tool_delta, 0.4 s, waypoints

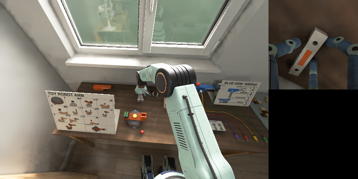R 54 707 487, 0 100 0, -98 0 -22, 56, tips 0 -36 146, 31 18 146, -31 18 146. Base. Camera 724, 0 78 63, 100 0 0

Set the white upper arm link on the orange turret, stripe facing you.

R500500500500500500478t500512500i490495500m510494500 B500500500
